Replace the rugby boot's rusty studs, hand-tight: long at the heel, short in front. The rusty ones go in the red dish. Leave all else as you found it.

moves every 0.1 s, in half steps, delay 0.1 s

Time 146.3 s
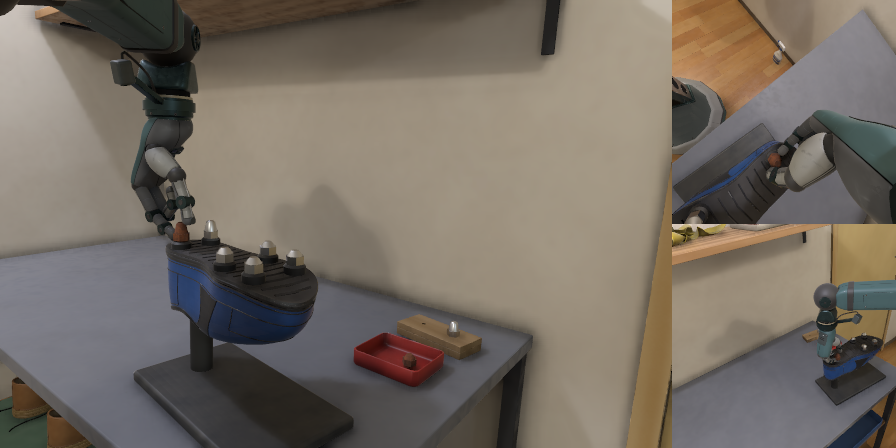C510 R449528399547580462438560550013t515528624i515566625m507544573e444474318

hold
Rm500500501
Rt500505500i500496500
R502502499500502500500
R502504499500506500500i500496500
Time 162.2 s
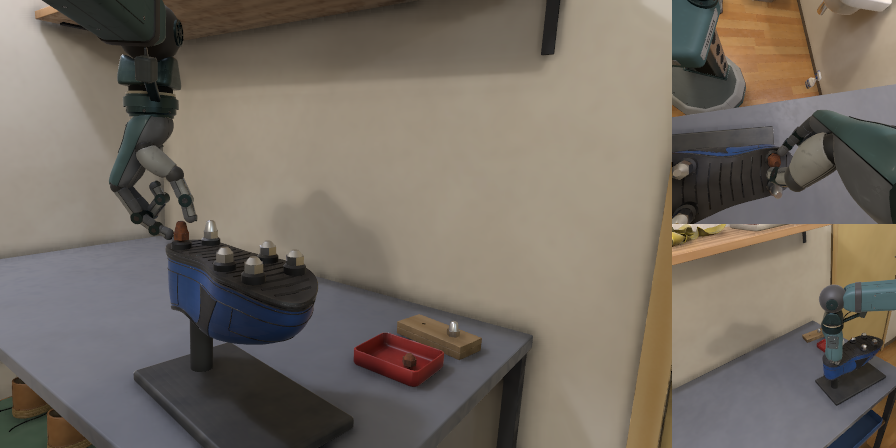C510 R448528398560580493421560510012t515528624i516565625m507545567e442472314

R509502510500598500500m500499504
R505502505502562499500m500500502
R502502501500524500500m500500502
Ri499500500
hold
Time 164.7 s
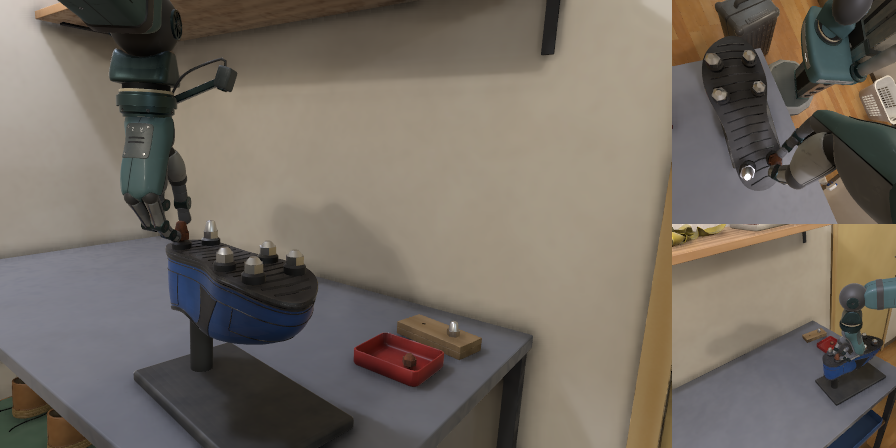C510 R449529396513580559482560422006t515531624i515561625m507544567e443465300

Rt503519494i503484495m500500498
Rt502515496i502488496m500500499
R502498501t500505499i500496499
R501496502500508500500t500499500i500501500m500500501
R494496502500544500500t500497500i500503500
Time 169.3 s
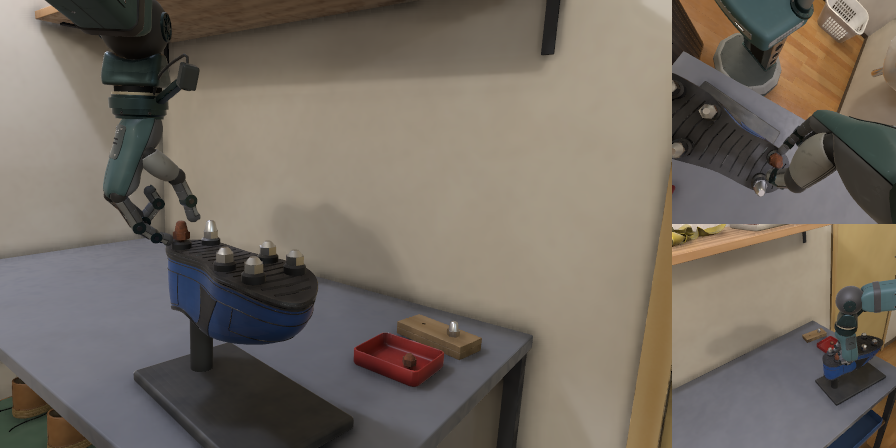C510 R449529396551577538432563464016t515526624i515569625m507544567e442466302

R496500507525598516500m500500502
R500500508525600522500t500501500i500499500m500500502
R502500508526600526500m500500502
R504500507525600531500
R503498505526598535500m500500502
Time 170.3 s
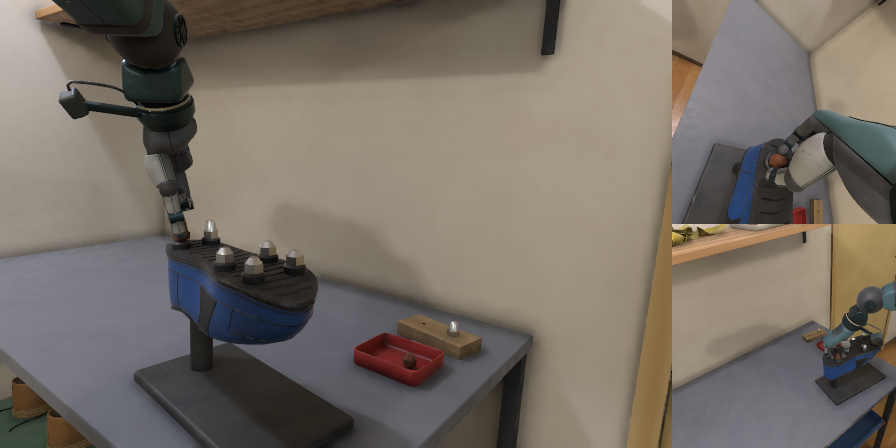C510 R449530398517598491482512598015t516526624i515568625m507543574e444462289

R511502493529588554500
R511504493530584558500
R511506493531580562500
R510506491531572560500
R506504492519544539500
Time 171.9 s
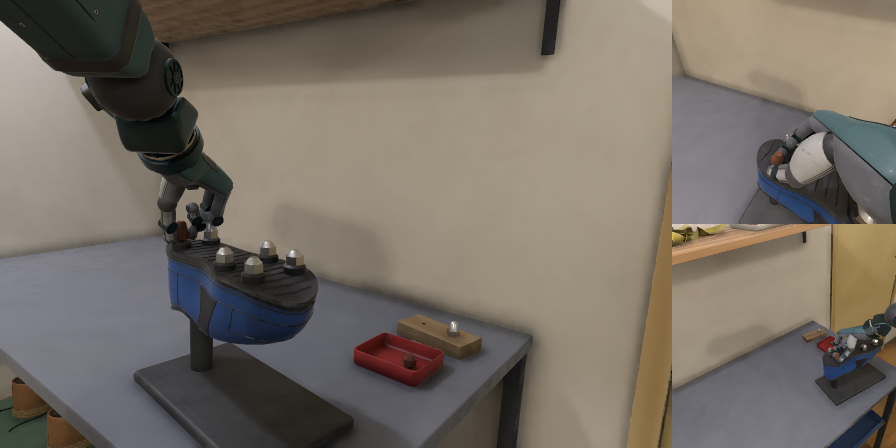C510 R450531397462586533566500576006t515532625i516562626m507544574e443460272

R496494507476460465500m500500497
R494494508475448459500t500511497i501490497m500500497
R493494506479446460500m500500497
R493494504485446460500m500500497
R493496504490446461500m500500497
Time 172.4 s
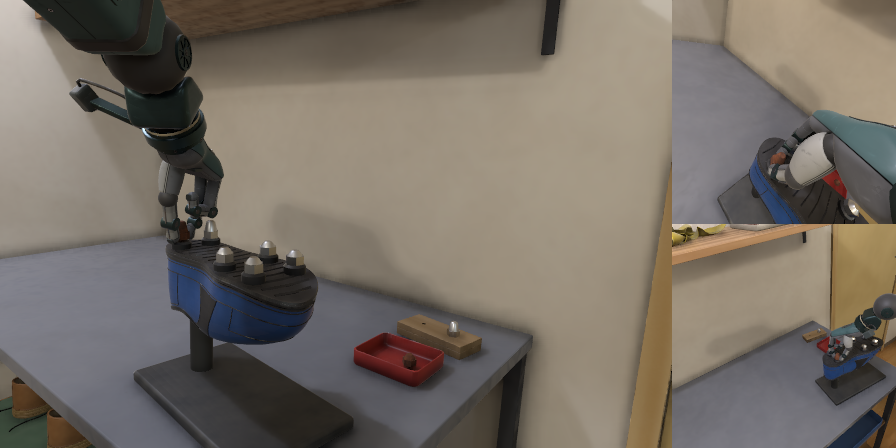C510 R450531397481598508536500593005t516532624i515561625m507544570e444460279

R492496502494446462500
R492498500497450466500m500500497
R496496499500468477500
Rm500500497
R500496500499498498500
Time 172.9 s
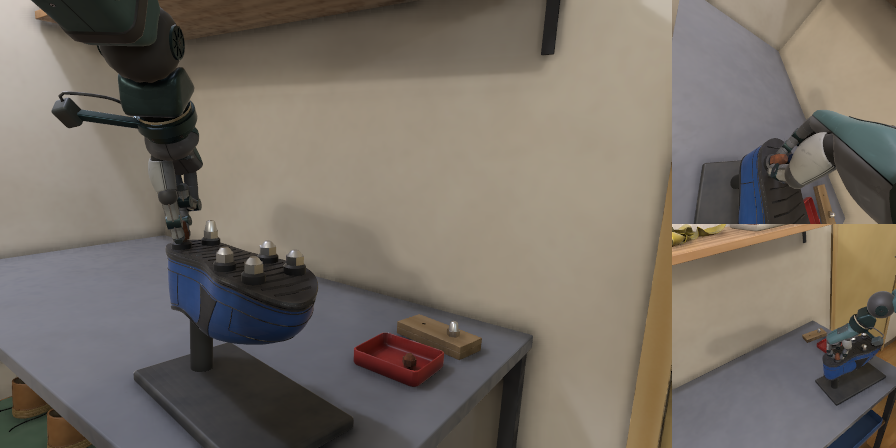C510 R450530398510599500494500600005t516532624i515561625m507544566e444461282

hold
R500496500500500500500m500501499
hold
Rt500508498i501492498
Rt500503499i500497499
R500496500t500499500i500501500m500499501
Rt500497500i500503500
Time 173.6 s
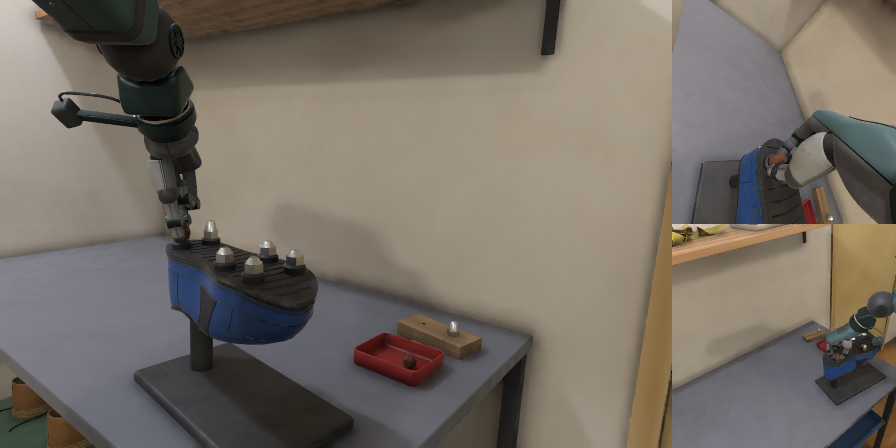C510 R450530398511599501493500600007t516531624i515561626m507545563e444461282

R499498498t500495500i500505500
Rt500495500i500505500m500500502
Rt500497500m499499507
R500500500m499499507
hold
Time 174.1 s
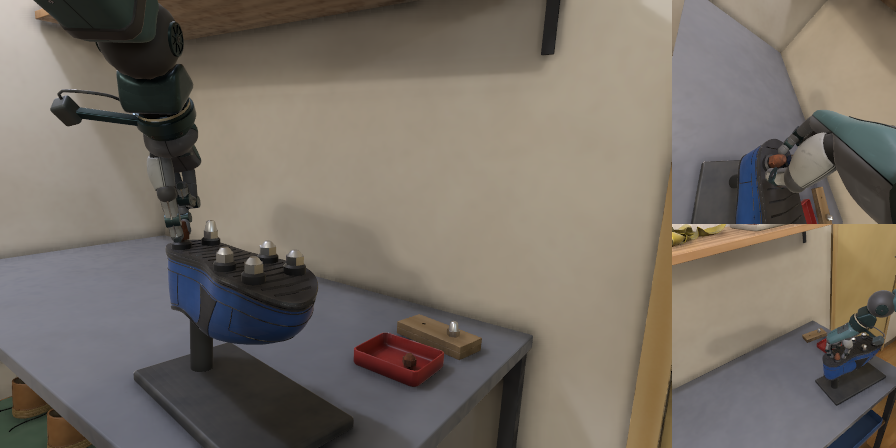C510 R450530398511599501493500600015t516526624i515567626m506543568e444460282

Rt499500500m500501503
R500498500503506503500m500500502
R503500497514532521500m500500502
R509502494526558543500m500500502
R510504491531570556500
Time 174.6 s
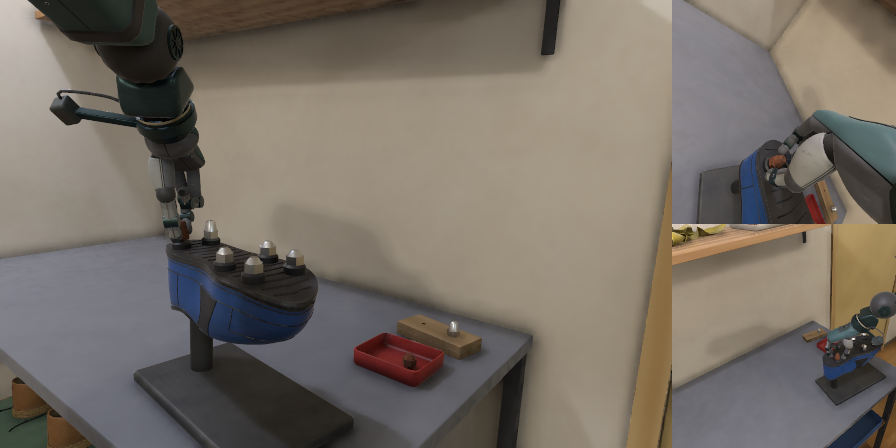C510 R450530398501600506508494600015t515526624i515568626m506543573e444460280

R508504492535570561500
R508506492536566565500
R510508489537562567500
R508510490537556569500
R506512492535548567500
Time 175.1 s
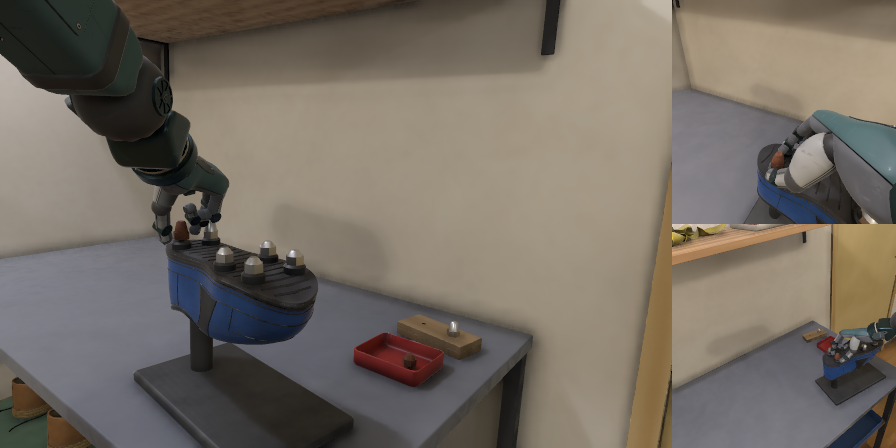C510 R450530397462579547568489573015t515526624i515568626m506543574e443460269

R505508495522530544500
R501502498509512518500
R500500500
R500500500
hold
hold
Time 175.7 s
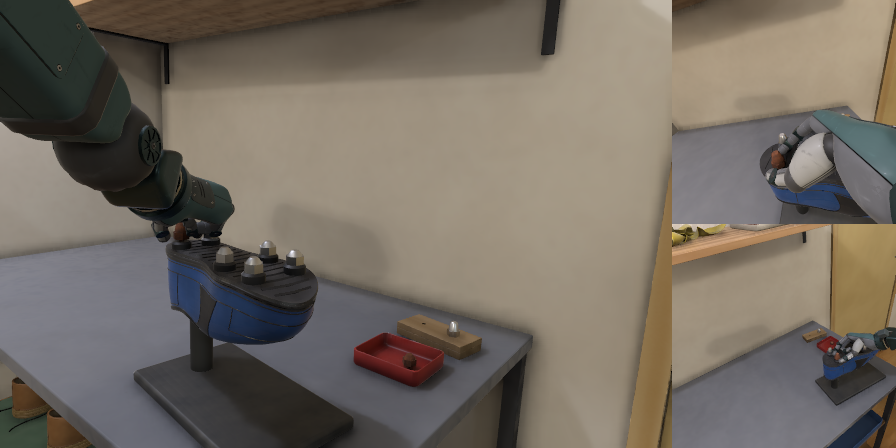C510 R450531397453560564581500559015t515526624i515568626m506543574e443460268

hold
R502498499
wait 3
R500502500t500505500i500494500
R498504501
Rt500505500i500494500
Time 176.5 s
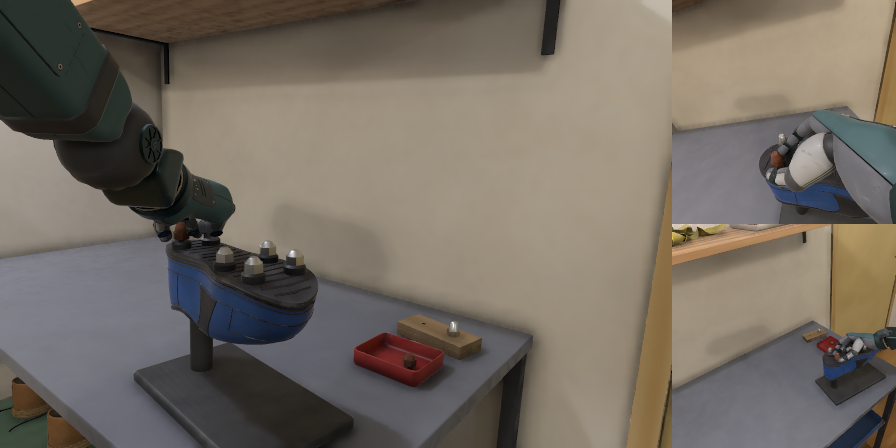C510 R451531397453561564581500559011t515528624i515565626m506543574e443460267

Rt500505500i500494500
Rt500505500i500499500
R500500500497496495500t501503499i501495498
R498494507469480471500t501506498i502491497m500500498
R497488513445458449500t501510497i502488496m500500497
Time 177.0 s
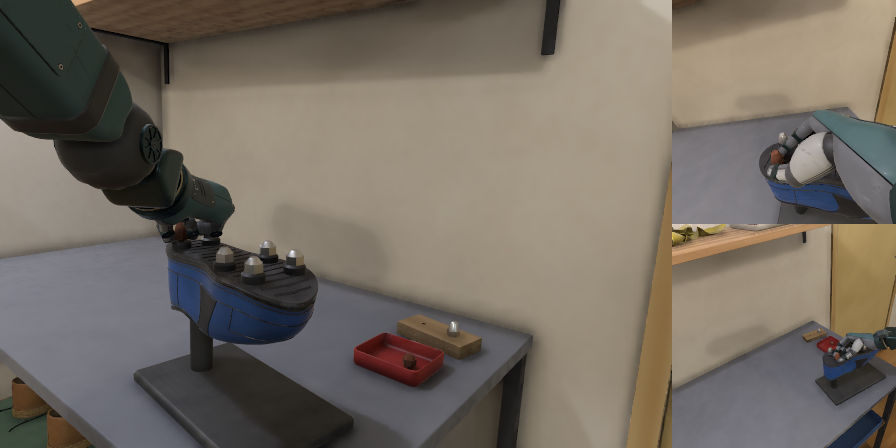C510 R450532397454564561580499560006t516532625i516562626m506543574e443460268

R495488512443446443500t500510497m500500497
R494490510457444449500t500511497i501489497m500500497
R493492506469444454500m500500497
R493494504478444456500m500500497
R493496504485444459500
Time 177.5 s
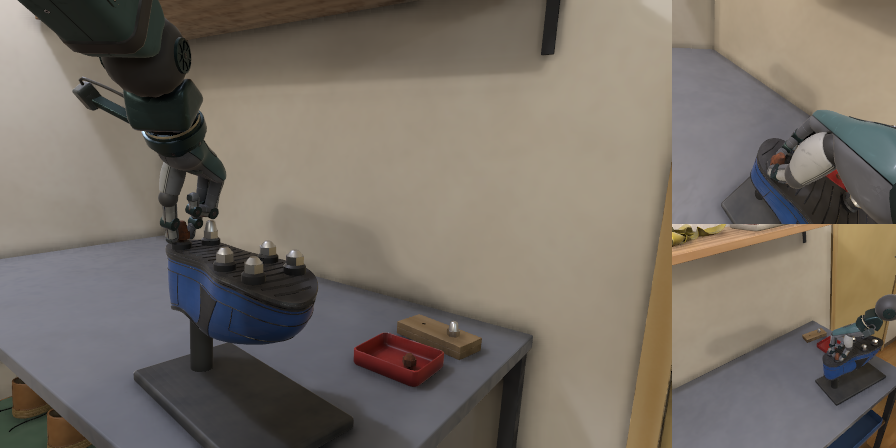C510 R450531398477597511542500591006t516532625i515560626m506544569e444460277

R492496502489444459500m500500497
R492498500494444460500
R494498500496448464500m500500497
R496498499500466477500
R498498499m500501497
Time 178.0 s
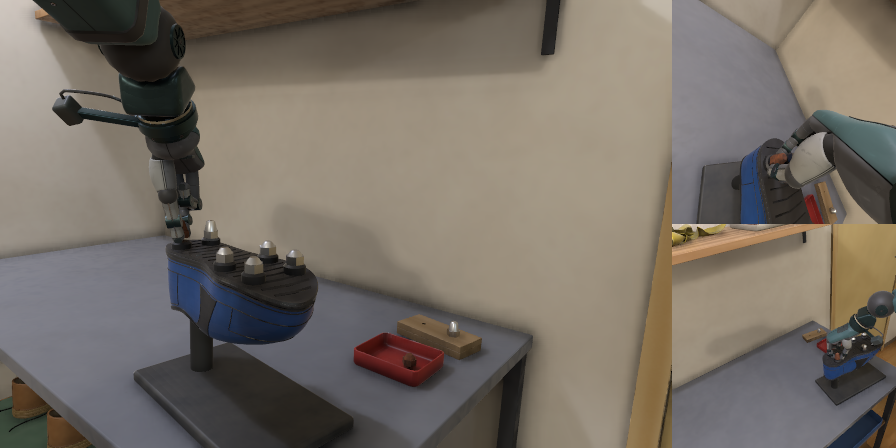C510 R450530398509600500495500600005t516532624i515560626m507544565e444460282

hold
hold
hold
R502496499500500500500
R502494499
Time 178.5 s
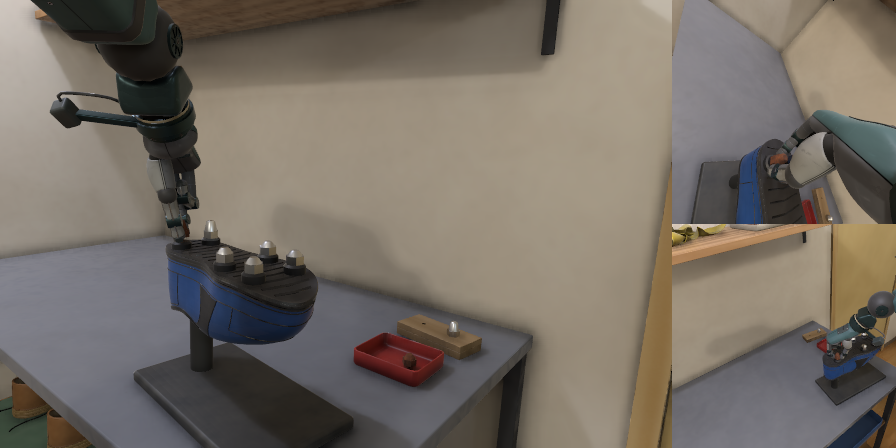C510 R450530398511599501493500600006t515532624i515560626m507545563e444460282

hold
hold
hold
R499484498
R502468499
R509460502500502500500
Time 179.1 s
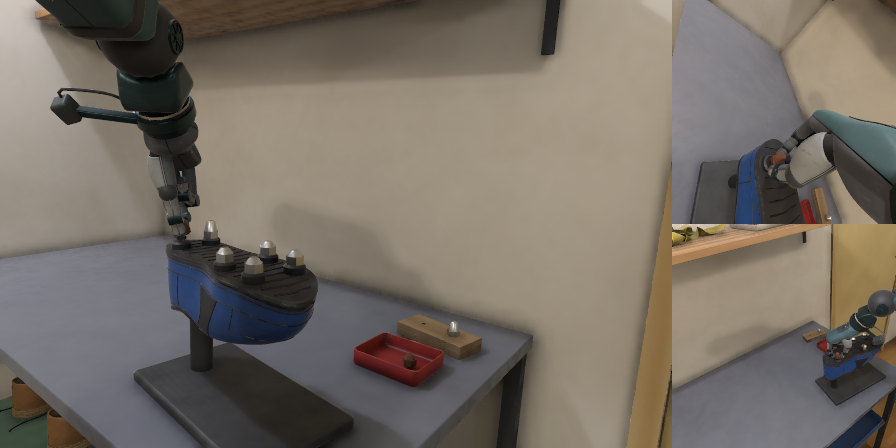C510 R450528398511599501493500600006t515532624i515560626m507545563e444460282

R522460506500506500500
R547478512501512502500
R571498518501518502500
R593520523499520502500
R606532525498522501500
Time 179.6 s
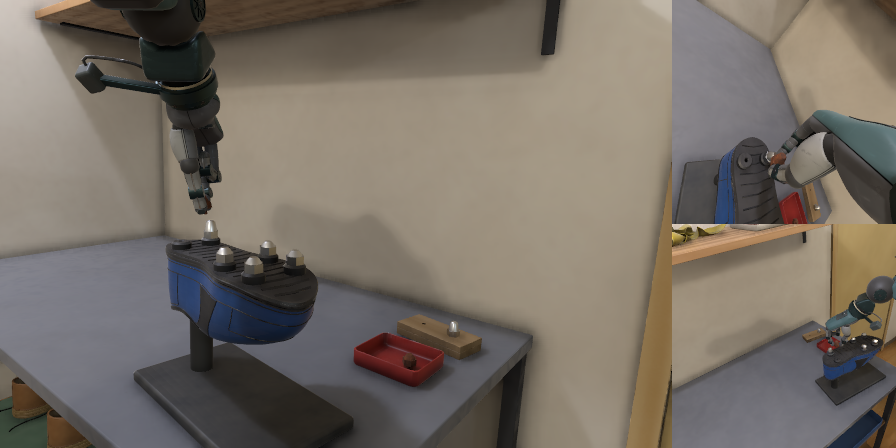C510 R458521400510600500501500600006t515532624i515560626m507545563e445461284

R615536527501524502500
R619538528502524501500
R621540528502524501500
R621540528501522502500
R621538526501522502500
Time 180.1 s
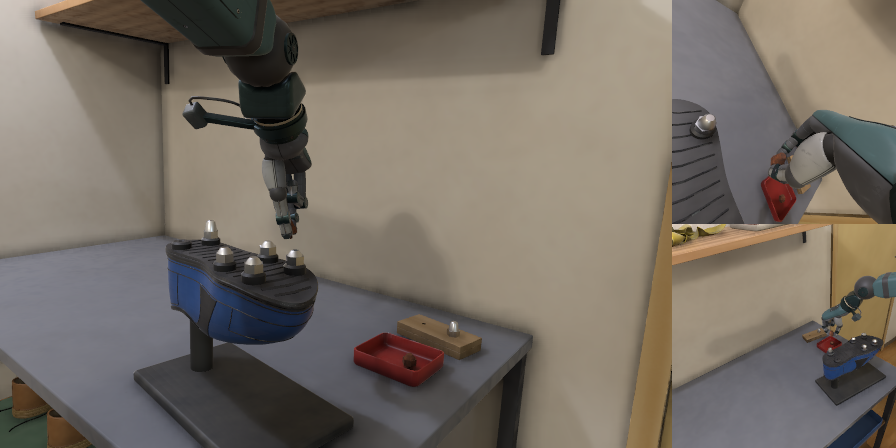C510 R486531407508600498522500598006t515532624i515560626m507545563e452464296

R619542526502520499500
R612552524502518499500
R599568521502516499500
R573590516502512501500
R541606508502508501500
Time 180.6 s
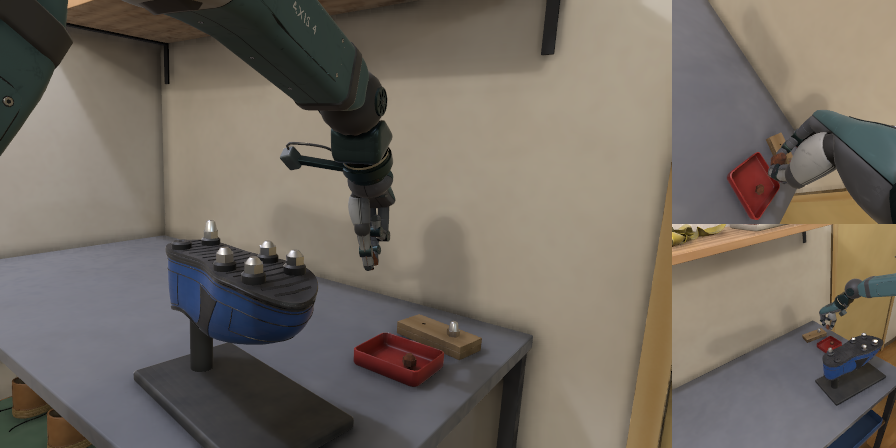C510 R515543414506600497538501592006t514532624i515560626m507545563e464473311

R519606501
R506588498
R501552498
R500518500500500500500
R500502500
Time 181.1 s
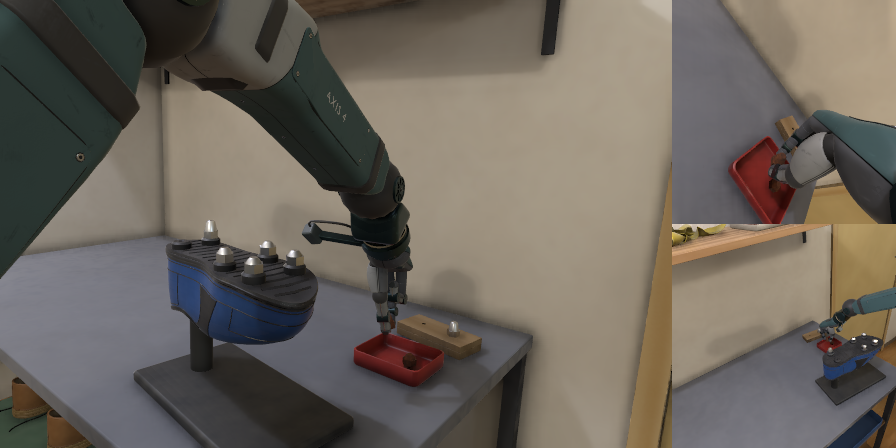C510 R520566415505600497542500591006t514532624i515560626m507545563e470479317

hold
R500502500
R500516500t503510497
R499534498
R499538498502502499500
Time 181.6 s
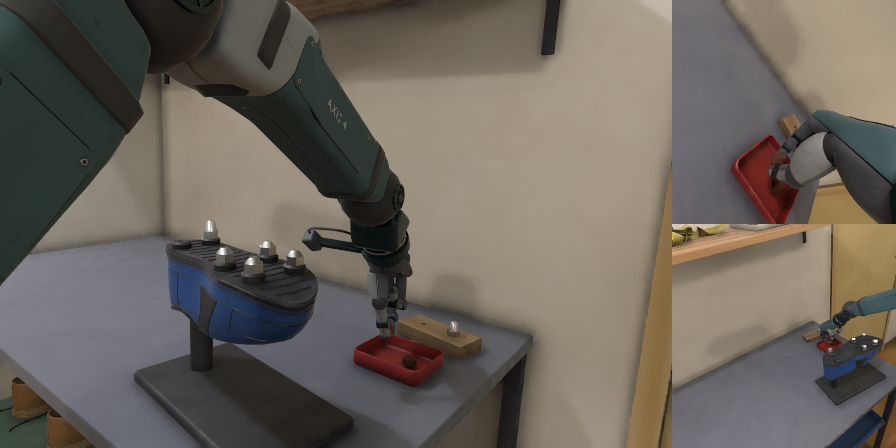C510 R520569415505600497542500591006t515532624i515560626m507545563e470480318

R500534500
R500528500500500500500
R500524500
hold
hold
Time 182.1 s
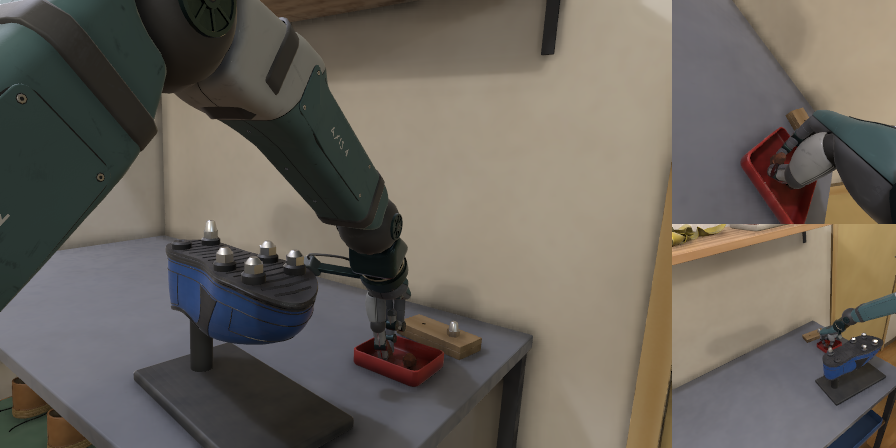C510 R520577415505600498542500591006t516532624i515560626m507545563e471482320

R500500500t500510497
hold
hold
hold
Rt501505499i501494499
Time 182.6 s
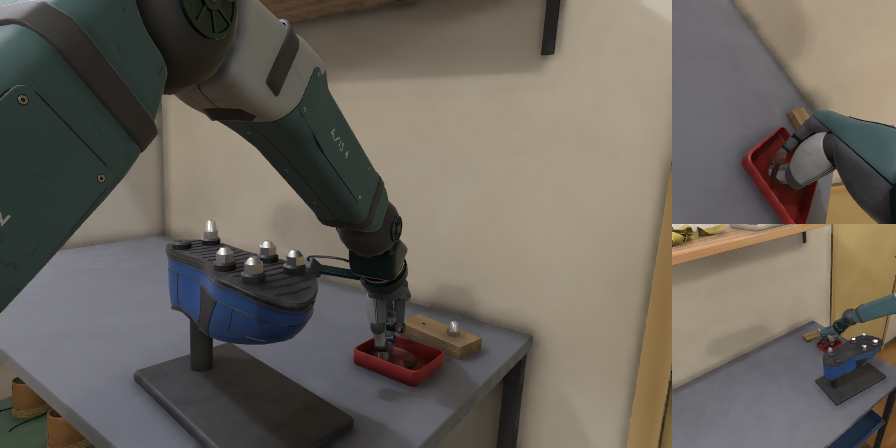C510 R520577415505600498542500591006t515532624i515560626m507545563e471482321

Rt501500500i500499500
Rt500498500i500502500
Rt500496500i500504500
Rt500493500i500509499m500500502
Ri499507499m500497504
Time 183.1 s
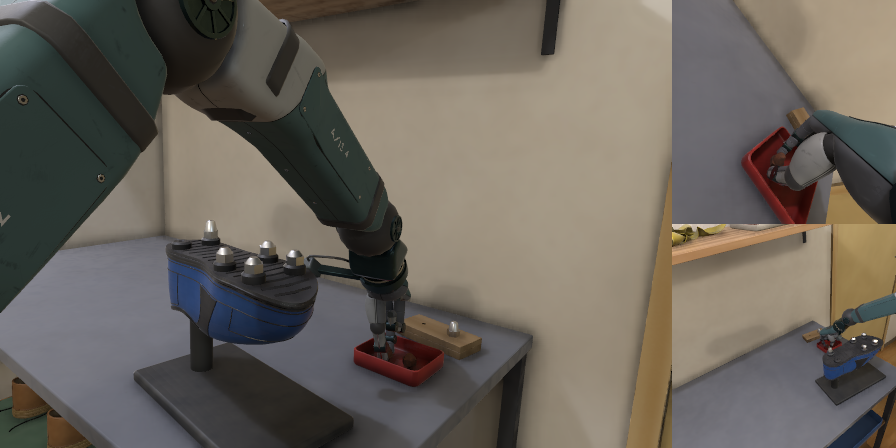C510 R520577415505600498542500591011t515528624i515564626m507545563e471482321

Rt500498500i500504500m500499507
Rm500500506
Ri500499500m500501506
Rm500500505
R505486503m500500502
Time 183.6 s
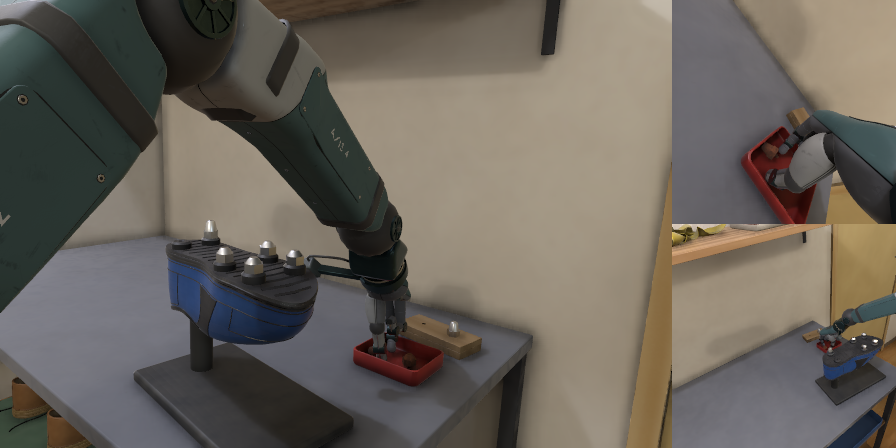C510 R520577415505600498542500591016t515525625i515569626m507543573e471482321

R514462507499500498500m500500501
R537450521499496496500
R567454540495494491500
R587468553495492489500
R589478553495492489500
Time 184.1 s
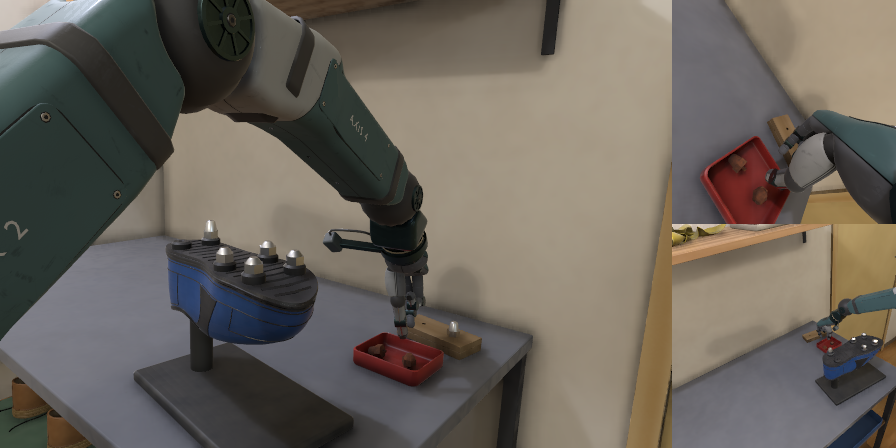C510 R533567423510599496538500592016t515525625i515569625m507543574e476489325

R574486544497494490500
R559494534498494492500
R539498521500496494500
R519500509
hold
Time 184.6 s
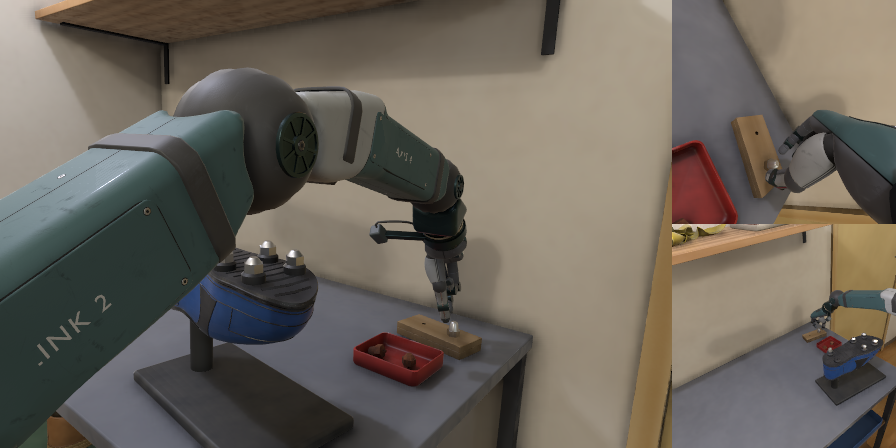C510 R546565431516599494535500594016t515525625i515569625m507543574e483501331

hold
hold
hold
hold
R507508502
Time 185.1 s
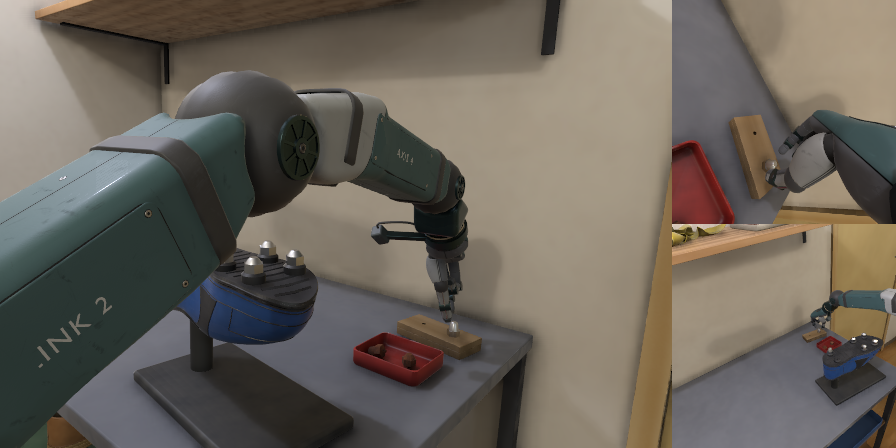C510 R546565431516599494535500594016t515525625i515569625m507543574e483502331

R511518503
R513524503500502500500
R509524502
R506522500
R504518499
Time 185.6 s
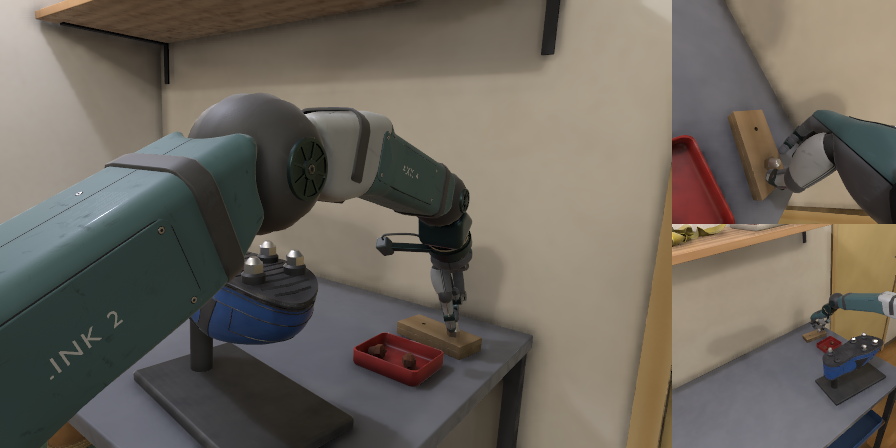C510 R548570431516599494535500594016t515525625i515569625m507543574e485505333

R501514498
R501512498
R502508499
hold
R500502500
